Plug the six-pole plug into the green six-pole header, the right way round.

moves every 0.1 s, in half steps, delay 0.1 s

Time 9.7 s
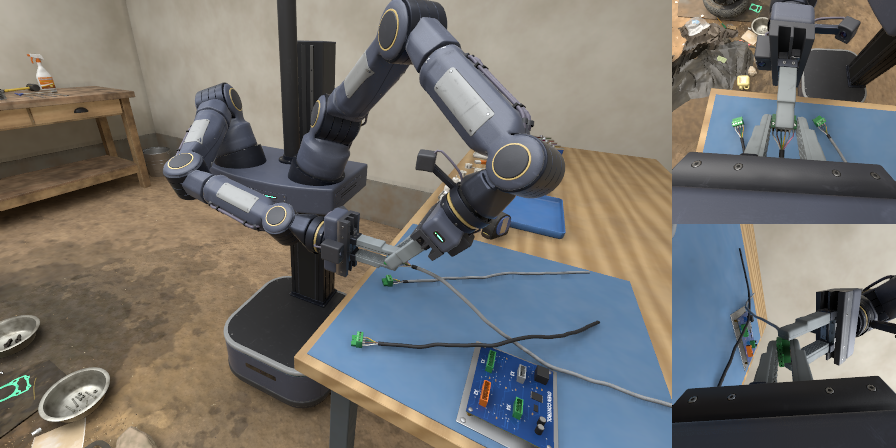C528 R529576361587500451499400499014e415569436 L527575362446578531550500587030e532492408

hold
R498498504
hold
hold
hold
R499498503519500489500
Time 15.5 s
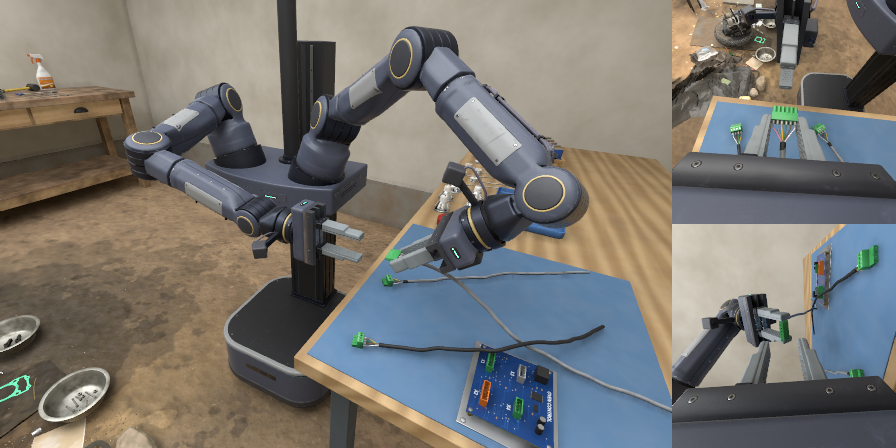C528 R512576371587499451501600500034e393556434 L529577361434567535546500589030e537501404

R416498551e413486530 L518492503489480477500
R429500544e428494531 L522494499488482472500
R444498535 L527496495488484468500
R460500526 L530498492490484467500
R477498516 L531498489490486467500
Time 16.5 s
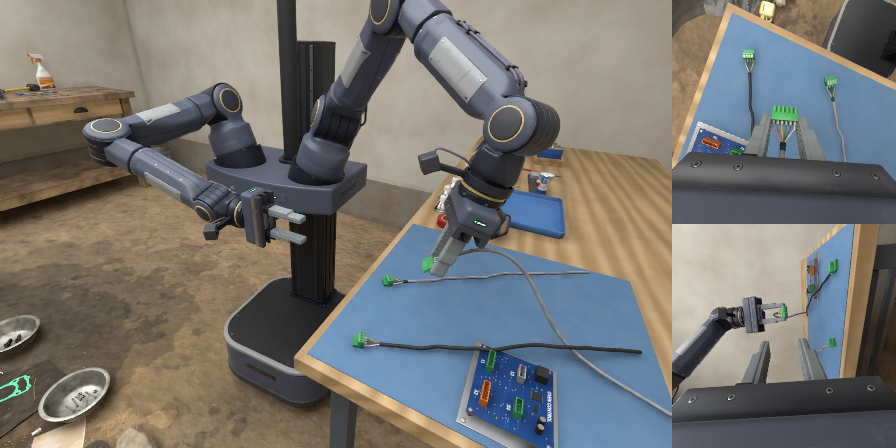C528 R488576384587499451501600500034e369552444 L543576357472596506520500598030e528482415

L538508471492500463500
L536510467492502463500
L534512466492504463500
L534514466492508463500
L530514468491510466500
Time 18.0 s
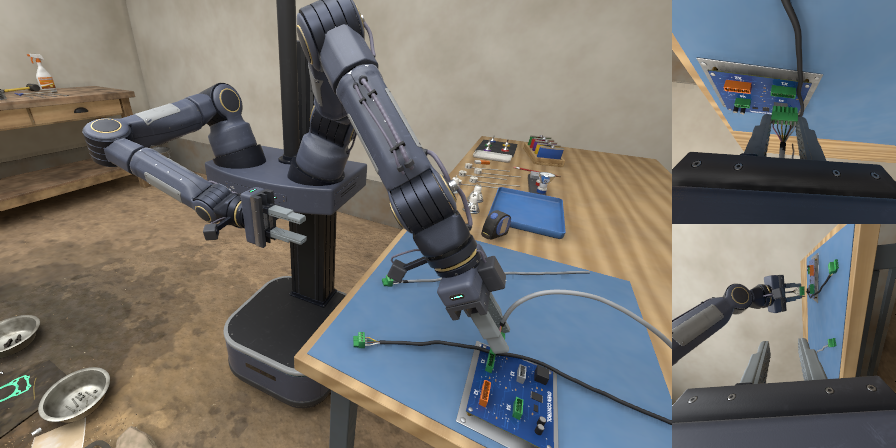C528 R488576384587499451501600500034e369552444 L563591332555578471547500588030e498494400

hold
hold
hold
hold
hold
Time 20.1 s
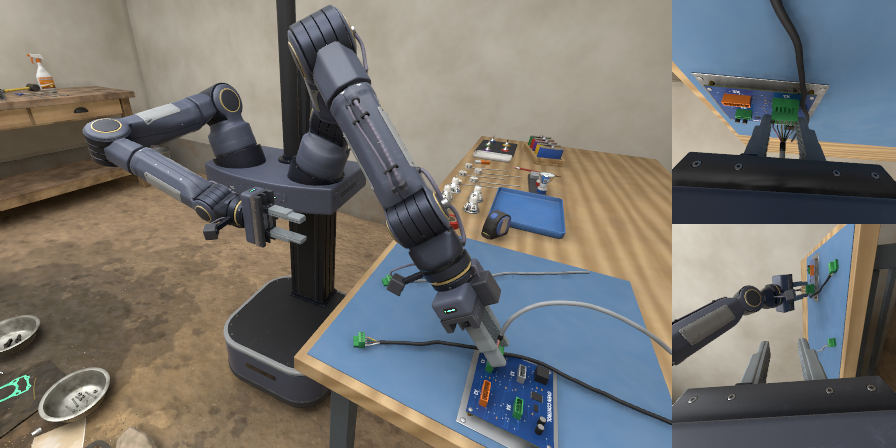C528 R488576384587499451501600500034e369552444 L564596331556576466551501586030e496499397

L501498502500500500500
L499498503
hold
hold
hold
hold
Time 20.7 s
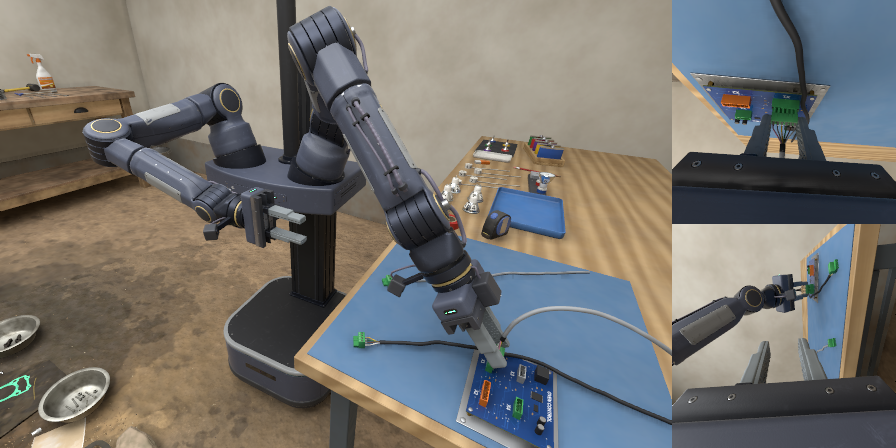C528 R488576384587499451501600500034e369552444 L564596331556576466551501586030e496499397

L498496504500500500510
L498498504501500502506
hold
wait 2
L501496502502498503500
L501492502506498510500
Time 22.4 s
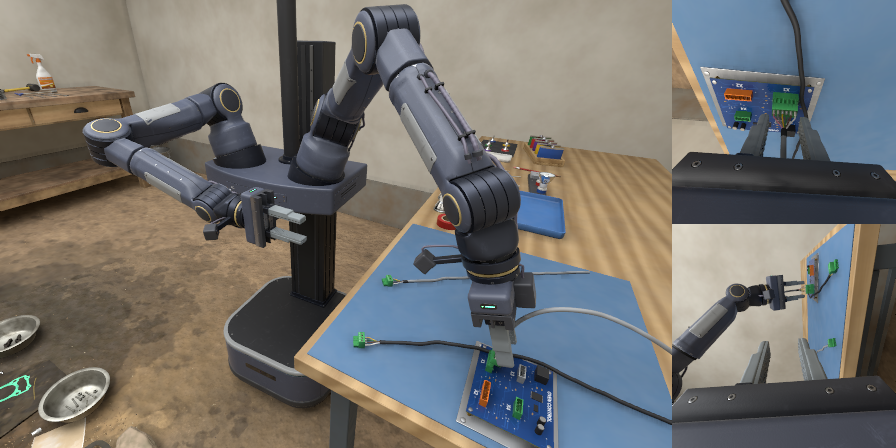C528 R488576384587499451501600500034e369552444 L565594330532593481550500586036e521496401

hold
L499498503
hold
hold
hold
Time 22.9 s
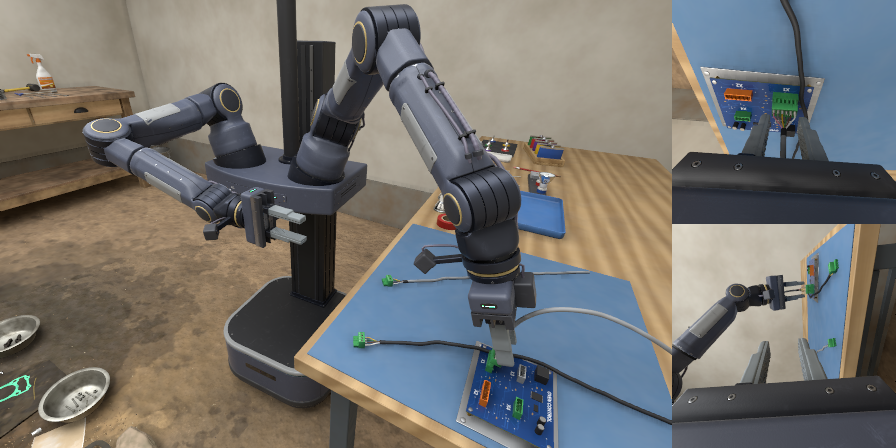C528 R488576384587499451501600500034e369552444 L565594330532593481550500586027e521496401

hold
L499498503500500500496
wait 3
L499500503
L499502503499500498500
L499504503
L498508504
L496512505
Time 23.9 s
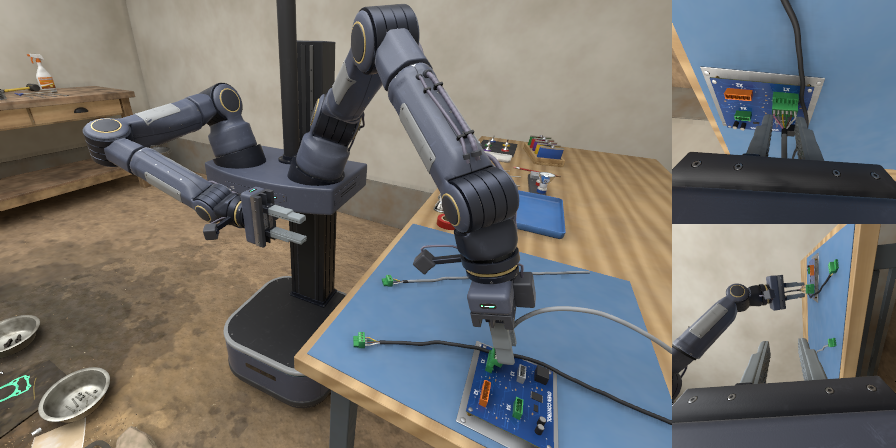C528 R488576384587499451501600500034e369552444 L565594330532593481550500586027e520496401

L494516506
L492520507
L492522507
L491524508
L489528509
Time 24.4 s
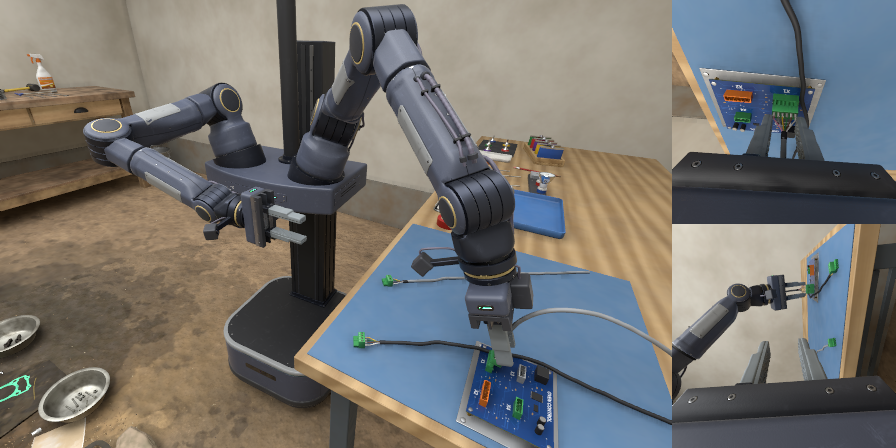C528 R488576384587499451501600500034e369552444 L565595330533592480550501586027e520496401

L487532510
L487536510
L487538510
L485538511
L484540512
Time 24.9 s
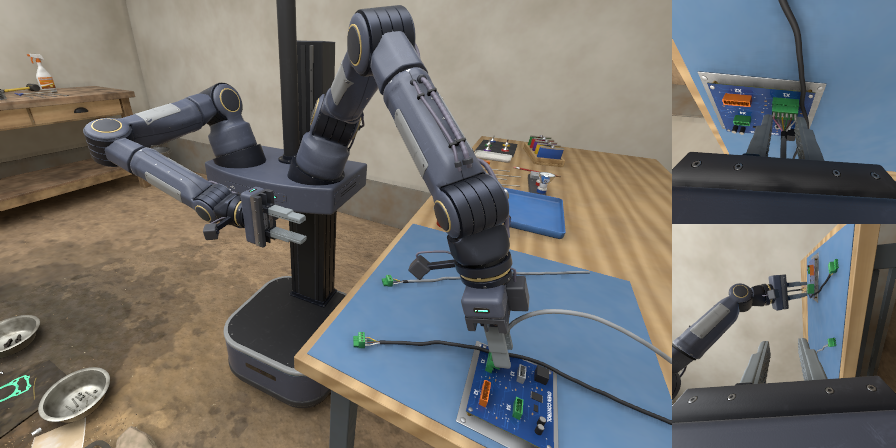C528 R488576384587499451501600500034e369552444 L564596331534592479550501586027e519496400

L484544512
L500500500500500500500
hold
hold
hold
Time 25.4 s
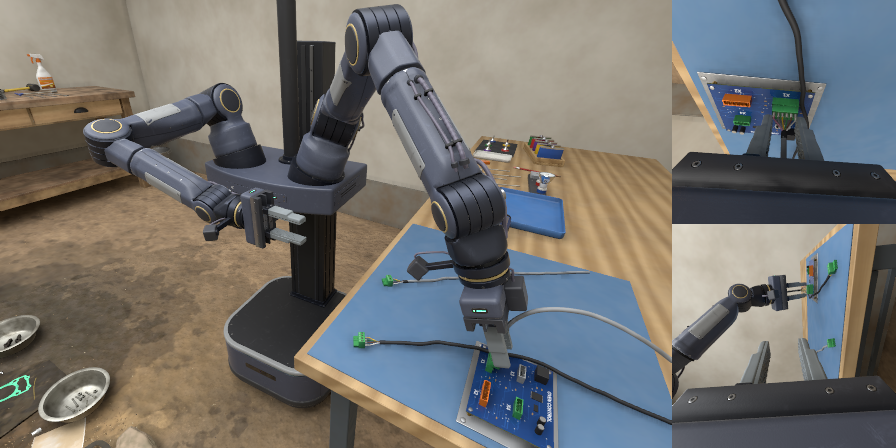C528 R488576384587499451501600500034e369552444 L564596331535591480550500586027e518496401

hold
R499500503
L500500500498500501510
L499498503
L498496504
hold
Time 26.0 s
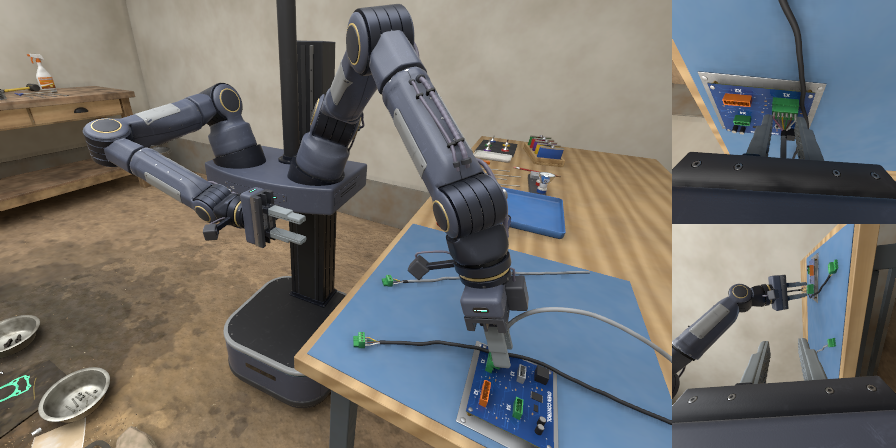C528 R488576384587499451501600500034e369552444 L564596331535591479550501586027e518496401

hold
L502500503501500502500
L501504502
L501506502502500503500
L499506503502502503500
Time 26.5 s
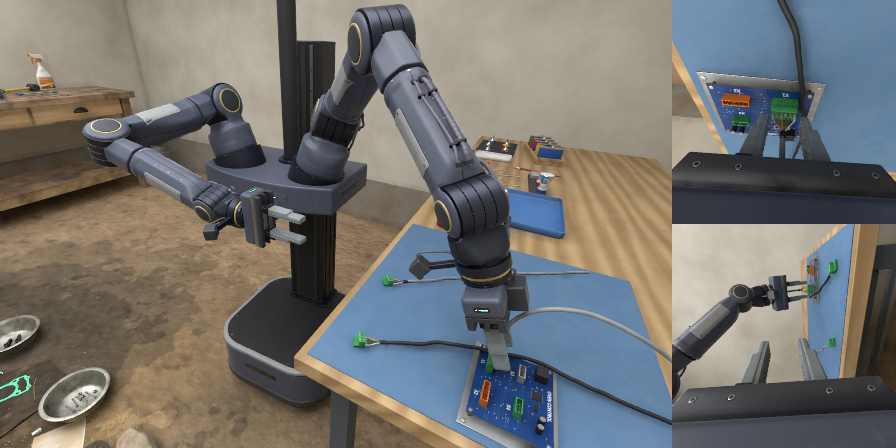C528 R488576384587499451501600500034e368552444 L565597331534592480550501586037e519496401

hold
L498500501501500502500
L500498500500500500463
L501498502500500500500
hold
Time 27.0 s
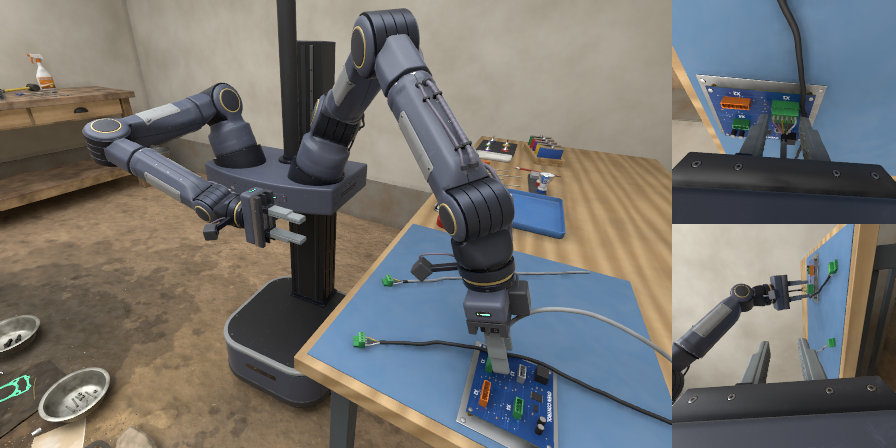C528 R488576384587499451501600500034e368552444 L565598330532593481551500586037e520497400

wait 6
L500496504
L500494504
L499492505
L499490505
L499496503
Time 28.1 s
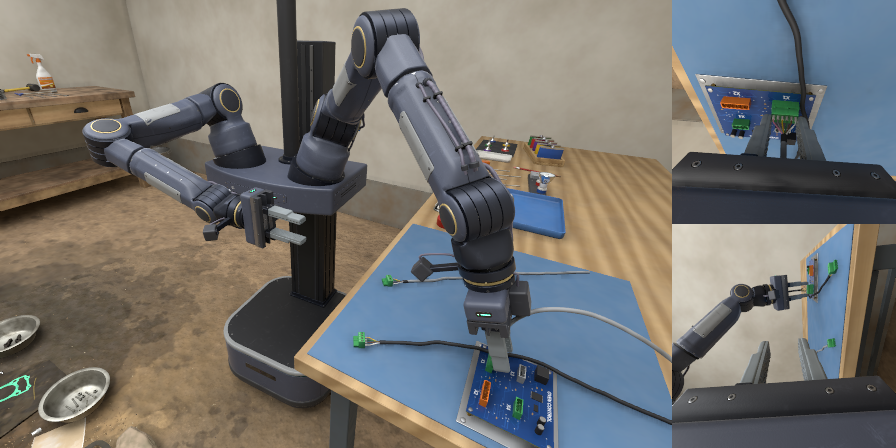C528 R488576384587499451501600500034e368552444 L565598330532593481551501586030e520497401

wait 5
L500496504500500500518
hold
hold
hold
hold
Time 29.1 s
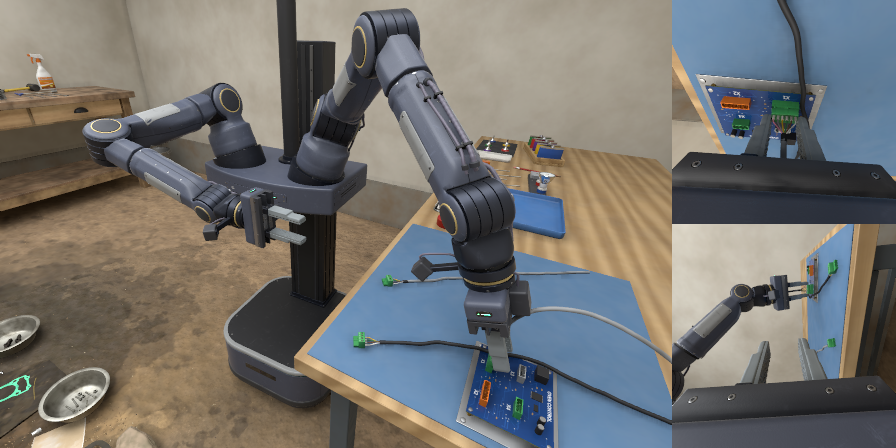C528 R488576384587499451501600500034e368552444 L565598330532593481551501586030e521497401

hold
L495496503
L483480510
L470462520
L453444530
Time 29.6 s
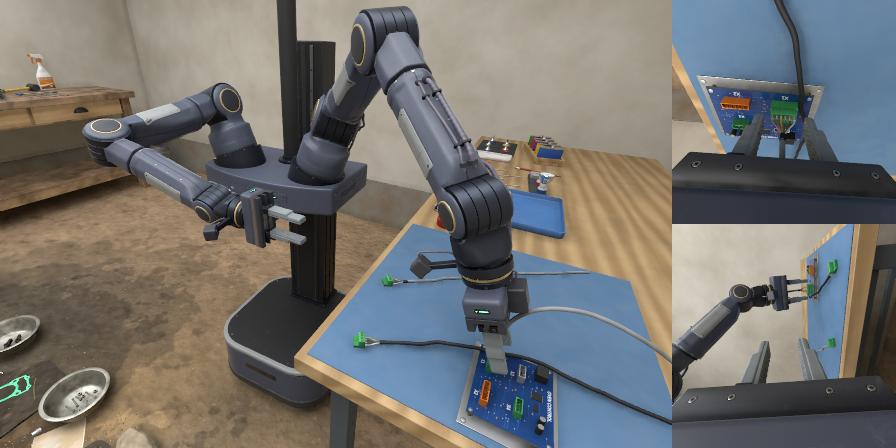C528 R488576384587499451501600500034e369552444 L563596331532593481551500586048e520495401

L443436533
L443436533
L451448531
L461460525
L473472518
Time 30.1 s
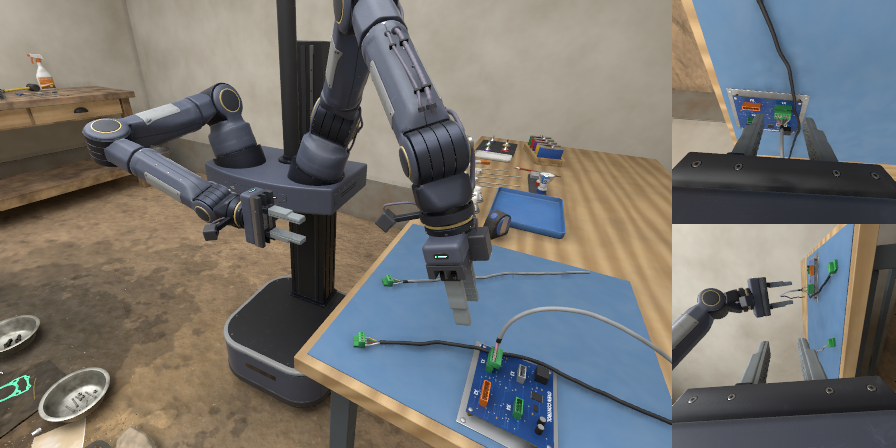C528 R488576384587499451501600500034e369552444 L550581339532593480551501586048e512481412

L487486510
L496494505
hold
hold
hold
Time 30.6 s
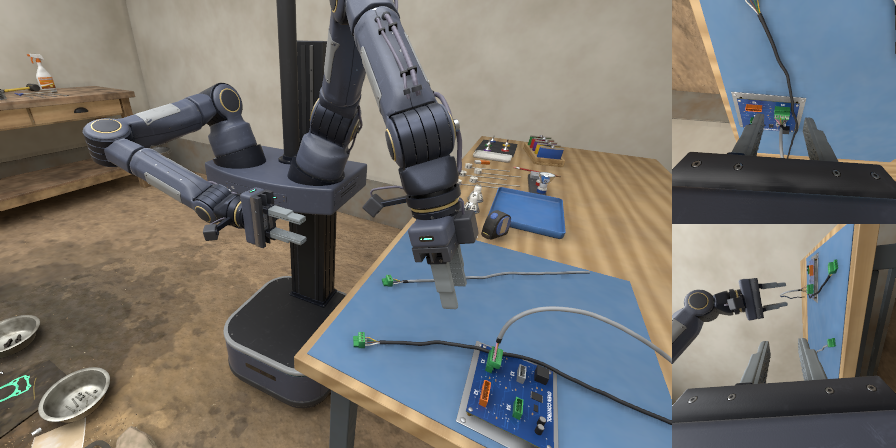C528 R488576384587499451501600500034e369552444 L546578341532593481551501586048e510478415

hold
hold
hold
hold
hold
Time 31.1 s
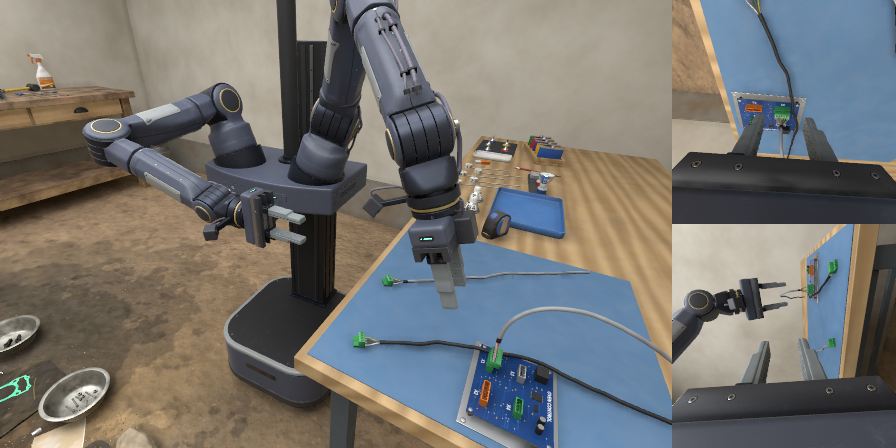C528 R488576384587499451501600500034e369552444 L546578341532593481551501586048e510478415

done
